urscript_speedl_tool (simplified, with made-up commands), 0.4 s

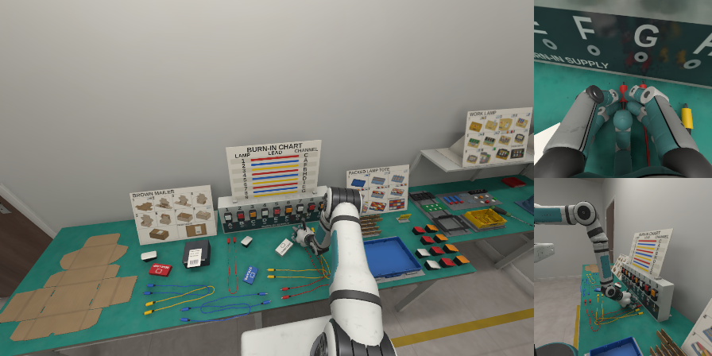R 179 995 694, -26 61 75, 72 64 -27, 19, tips 0 -16 146, 16 -5 147, 9 11 146, 13 -17 93, -13 -6 146. Base. Camera 1010, 0 64 77, 100 0 0

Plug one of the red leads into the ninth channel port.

speedl(in_tool([0.000, 0.000, 0.001, 0.00, 0.00, 0.00]), a=5)
rq_move(235)
set_thumb([0.000, 0.000, 0.000])
set_index([0.000, 0.000, 0.000])
set_middle([-0.008, -0.005, -0.013])
set_ring([0.000, 0.000, 0.000])
set_little([0.010, 0.009, -0.014])
set_base([0.000, 0.000, 0.000])
